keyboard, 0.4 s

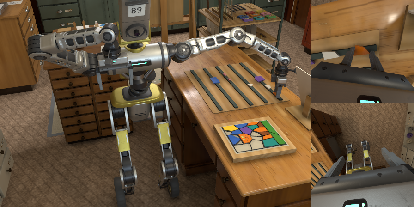R -185 579 1064, 0 100 0, -98 0 -22, 110. L 639 902 1466, 0 100 1, -16 1 -99, 45. Base. Camera 931, -3 54 84, 100 5 0

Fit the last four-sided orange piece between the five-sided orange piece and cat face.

L> a24 r30 s3 q5 x3
